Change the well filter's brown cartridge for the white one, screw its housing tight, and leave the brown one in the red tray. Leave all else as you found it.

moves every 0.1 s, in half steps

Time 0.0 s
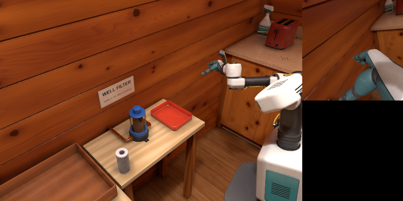C536 R575667559428553545551496586096t515488623i521606624m504606625r487607622l472604602e673655494

R500496497
R500492497
R502484496e501488499
R502472496501500501500e504468496
R502460496e505446493
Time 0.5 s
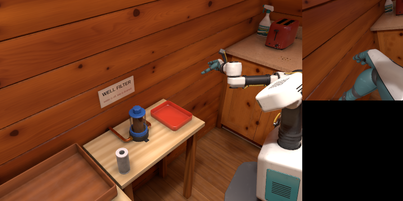C536 R575665559428553545551497586096t515488623i521606624m504606625r487607622l472604602e674652493

R502454496e503428492
R502448496e502418490
R500438497e500410489
R500444497e499418490
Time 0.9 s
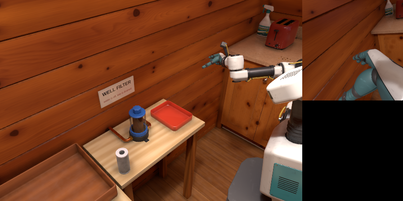C536 R576654559428553545551496586096t515488623i521606624m504606625r487607622l472604602e674635491

R499452496e498428491
R500454497e499434493
R500454497e499436493
R500454497e497438494
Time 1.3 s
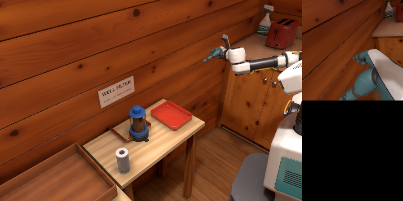C536 R576645559428553545551496586096t515488623i521606624m504606625r487607622l472604602e673620489

R499456496e497442494
R500458497e499446496
R500454497e499444496
R500448497e497438494
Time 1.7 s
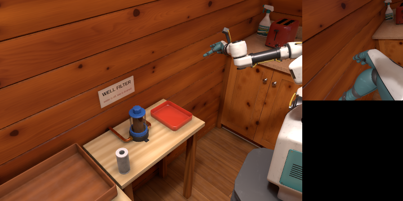C536 R576637559428553545551496586096t515488623i521606624m504606625r487607622l472604602e673607488

R499448496e496438496
R497452497e496442496
R497458497e497450497
R499458499e499454499
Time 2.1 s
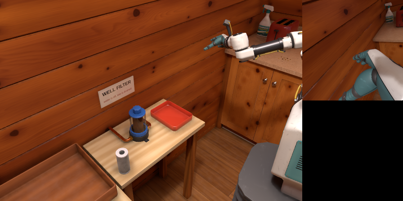C536 R575628559428553545551497586096t515488623i521606624m504606625r487607622l472604602e671594487

R500456497e500454497
R500454497e499452499
R500454497e499450499
R499452499e497448500
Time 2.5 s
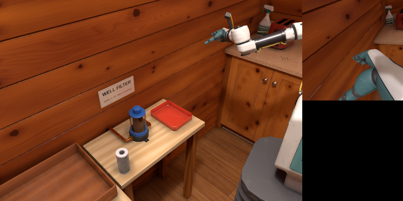C536 R575620559428553545551497586096t515488623i521606624m504606625r487607622l472604602e671584486

R497450497e497446500
R497448497e499448499
R499452499e499452499
R499456499e500456500
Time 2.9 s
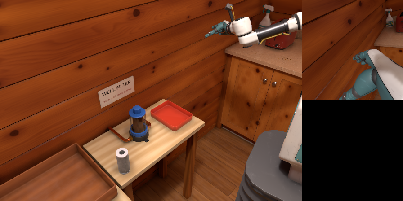C536 R575611559428553545551497586096t515488623i521606624m504606625r487607622l472604602e670572485

R500460497e500460503
R499466496e500464503
R500476497e500478503
hold
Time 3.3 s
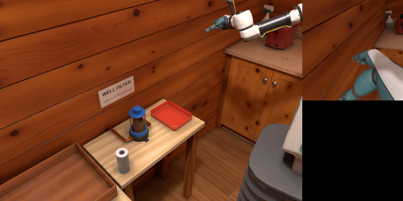C536 R575604559428553545551496586096t515488623i521606624m504606625r487607622l472604602e669564486

hold
hold
hold
hold
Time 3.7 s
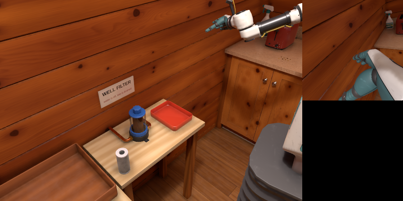C536 R575604560428553545551497586096t515488623i521606624m504606625r487607622l472604602e669564486

hold
B501501501
B507503505
R497494497 B516507511
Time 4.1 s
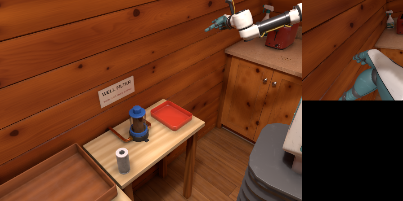C536 R573603559427553544550497587096t515488623i521606624m504606625r487607622l472604602e668564486

B526512518
B534516523
R484500501500500497500 B540519528
B544521530
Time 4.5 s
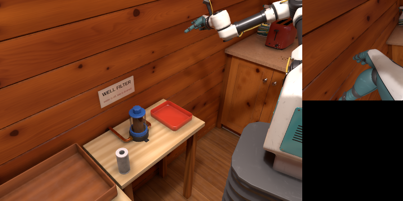C536 R542604558425553539543496590096t515488623i521606624m504606625r487607622l472604602e645563491

B544521531
B540519529
B536517526
B528513520
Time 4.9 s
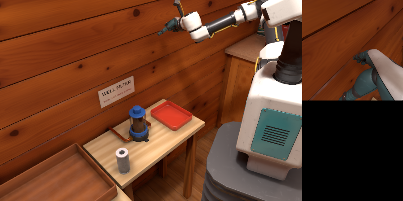C536 R509604555422554532536496593096t515488623i521606624m504606625r487607622l472604602e618564496

R509492495 B521509514
B510505507
hold
hold
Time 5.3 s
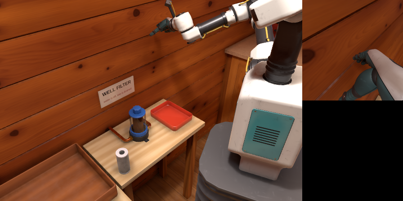C536 R502604553421553531534496594096t515488623i521606624m504606625r487607622l472604602e609565498

hold
hold
hold
R492498497
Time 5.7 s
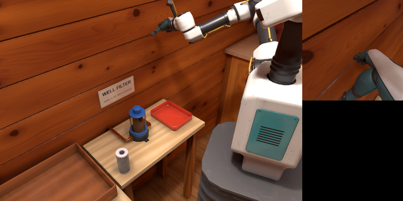C536 R503604553421553531534496594096t515488623i521606624m504606625r487607622l472604602e608564497

hold
hold
hold
hold
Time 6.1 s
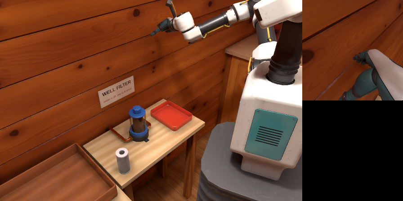C536 R502604553421553531534496594096t515488623i521606624m504606625r487607622l472604602e608564497

hold
R500498497
R501500499
R507504502500498497500
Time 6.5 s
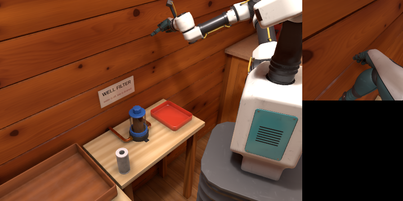C536 R503604553421553531534496594096t515488623i521606624m504606625r487607622l472604602e609564497

R514506503499498496500
R520512507499496496500
R522518507499494493500
R525524507499492493500
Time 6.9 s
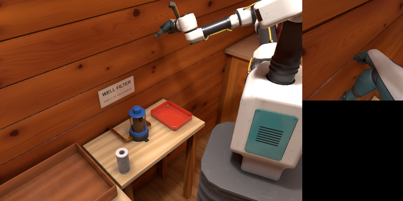C536 R507608555423557528531496595096t515488623i521606624m504606625r487607622l472604602e613571499

R524528505499492490500
R522536504499490490500
R518540499499488490500
R517544495498486491500
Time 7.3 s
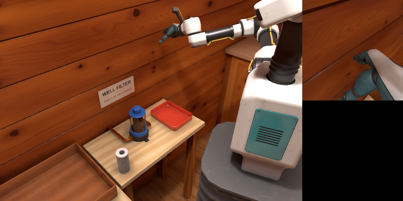C536 R511616556425562521523495597096t515488623i521606624m504606625r487607622l472604602e620585501

R510546491499484490500
R503548486499482490500
R497550481500480492500
R490548474502480493500e496616487
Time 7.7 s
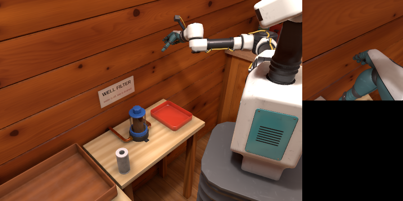C536 R512626553427567512510494599096t515488623i521606624m504606625r487607622l472604602e623605501

R484546471502478493500e491608487
R476542468503478494500
R472538466502478496500
R470532465503478497500
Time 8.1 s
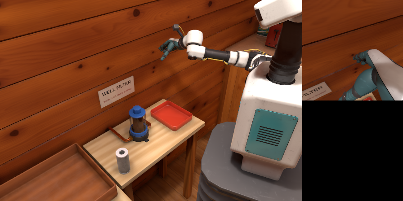C536 R508635546428569502495493600096t515488623i521606624m504606625r487607622l472604602e619627498

R472526466503480497500
R472520466504482499500
R473516470504484499500
R477510475504488499500
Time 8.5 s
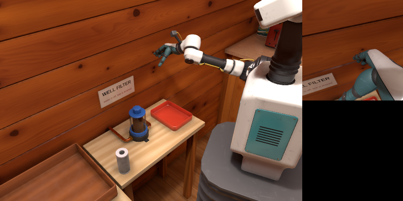C536 R503640540429570495483490598096t515488623i521606624m504606625r487607622l472604602e614638494

R482508481503492500500
R488504487501494501500
R493500493
hold
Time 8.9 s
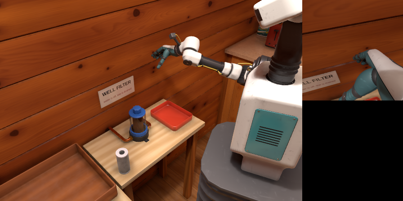C536 R501641538429570493480489597096t515488623i521606624m504606625r487607622l472604602e611643492

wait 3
R499496496
R497494494
hold
R499494496
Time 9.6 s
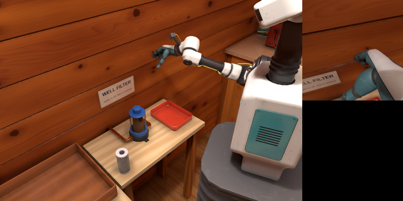C536 R501640538429570493480489597096t515488623i521606624m504606625r487607622l472604602e610643492

hold
hold
hold
R491512490503496494500t500505501i500495501m500495500r500495500l500497502
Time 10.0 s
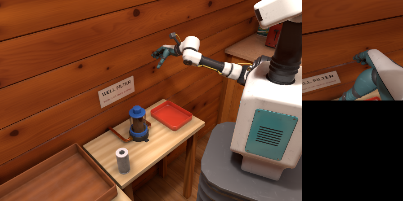C536 R501640538429570493480489597096t515488623i521605624m504606625r487606622l472604602e611643492

R480528481505492487500
R463550466508486479500t500505501i500493501m500495500r500495500l500497502
R450566451511482471500t500504500i500496500m500495500r500495500l500496502
R438576435513478461500t500508502i500497501m500498501
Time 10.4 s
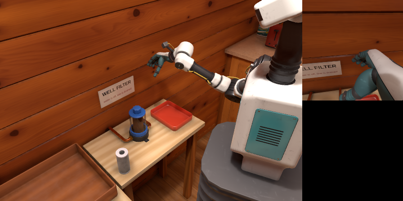C536 R494652530442581491468487594088t515495624i521597626m504599625r488599622l472599605e596657483

R433576423515478454500t500502500i500499500m500497500r500498500
R432572411515478448500t500507501i500496501
R434566401515478445500t500514501i500492501m500496500
R441556400515478445500t500497499i500502499m500500499
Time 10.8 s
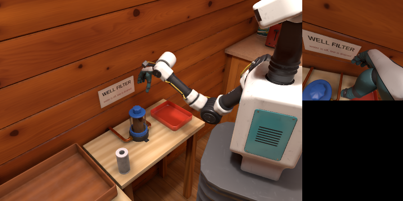C536 R483666516470595493453492588076t515504626i521593627m504597625r488598622l472598606e564667460

R449548403515480451500m500501500
R464538422513484461500i500505499
R478528447508490473500
R490516471505494485500
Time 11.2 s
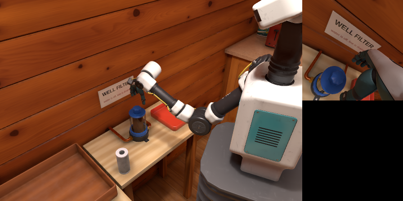C536 R476675499500600500442500581086t515496624i521597625m504598625r488598622l472598606e548666441

hold
R500498497
hold
hold
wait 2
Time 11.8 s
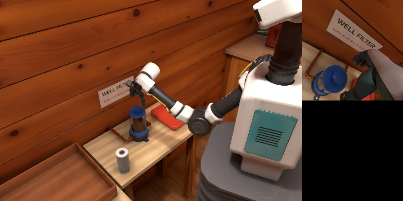C536 R476676499501600500441500581086t515496624i521597625m504598625r488598622l472598606e547665439

R503496497
hold
hold
hold
R497510494t500509500i500492500m500492500r500492500l501496502
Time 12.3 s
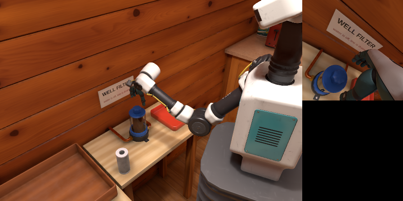C536 R476676499501600500441500581086t515496624i521597625m504598625r488598622l472598606e547665439

R496526493501500501500t500513500i500488500m500488500r500488500l501493503
R493544490500500503500t500512500i500489500m500488500r500488500l500492503
R492550491t500506500i500498500m500499500r500495500l500493502
R492548491t501518499i500492500m500496500r500497500l500494501
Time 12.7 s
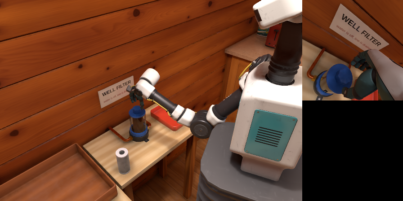C536 R474683498500600500441500581062t515509624i521585626m504586625r488585622l472589609e549667437

R495542491t500505500i500497500m500498500l500497500
R497534494t501514498i500491499m500493499
R500524497t499492500i500502500m500499500
R501512499
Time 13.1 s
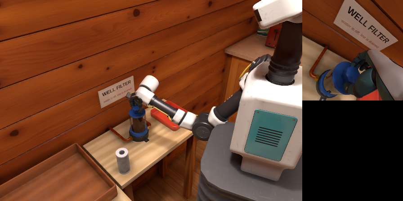C536 R473691497500600500441500581046t516519624i521579625m504582625r488584622l472586609e551669436

R501504499t499489500
Rt500496500
Ri500502500
Ri500503500m500502500
R501498499t500513500i500488500m500488500r500488500l500488500
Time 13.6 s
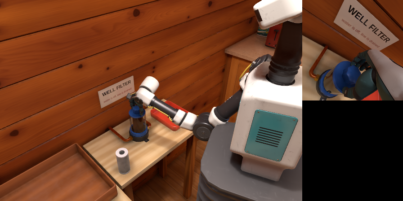C536 R474692497499600500441499581057t515510624i521582625m504582625r488584622l472586609e551669436

R500492497i500488500
R500492497t500512500i500488500m500488500r500488500l500489500
R502492496t500499500i500498499m500500499l500495500
R502492496500492500500t501514497i500491498m500497498
